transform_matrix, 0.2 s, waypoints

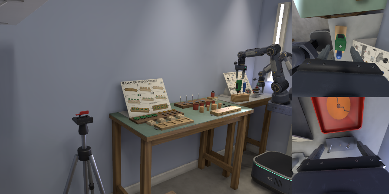R 500 -282 24, -1 0 -100, 2 -100 0, 110. L 417 285 253, 0 0 -100, 99 -16 0, 67. Base. Camera -902 2296 548, 81 -54 -23, -55 -84 2
right matrix: 1.000 0.020 -0.005 0.500 0.020 -1.000 -0.003 -0.282 -0.006 0.003 -1.000 0.024; gripper: 0.110
left matrix: 0.162 0.987 -0.004 0.417 0.987 -0.162 0.000 0.285 0.000 -0.004 -1.000 0.253; gripper: 0.067
base: 0.000 0.000 0.000

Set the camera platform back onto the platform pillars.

right matrix: 1.000 0.020 -0.003 0.499 0.020 -1.000 -0.004 -0.282 -0.004 0.003 -1.000 0.014
left matrix: 0.162 0.987 -0.003 0.417 0.987 -0.162 0.000 0.285 -0.001 -0.003 -1.000 0.254
